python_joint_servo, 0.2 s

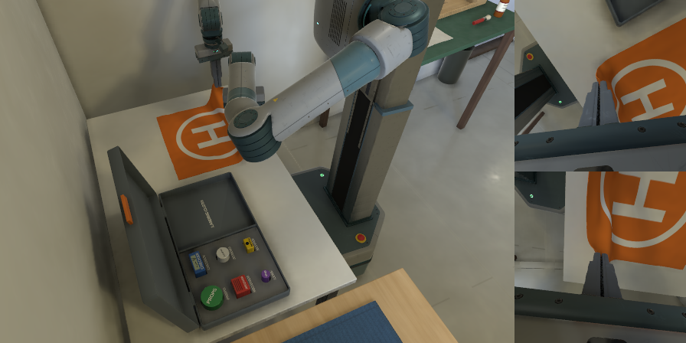R joints 90 57 -124 131 -113 66 -14, 408 -297 123, -2 0 -100, 100 6 -2, 2. L joints 71 16 -101 121 68 -86 1, 390 -6 122, -2 1 -100, 96 -29 -2, 2. Torso joints 802. Base. Camera 680 922 1005, -22 -63 -75, -94 33 1
right.servo_j([1.563, 0.994, -2.160, 2.285, -1.971, 1.145, -0.253])
right.gripper.move(0.002)
left.servo_j([1.243, 0.271, -1.756, 2.111, 1.179, -1.505, 0.022])
left.gripper.move(0.002)
torso.move(0.802)
base.move(0.000, 0.000, 0.000)

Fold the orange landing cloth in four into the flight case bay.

right.servo_j([1.601, 0.910, -2.120, 2.086, -1.782, 1.129, -0.421])
right.gripper.move(0.000)
left.servo_j([1.287, 0.300, -1.709, 1.940, 1.286, -1.459, -0.190])
left.gripper.move(0.001)
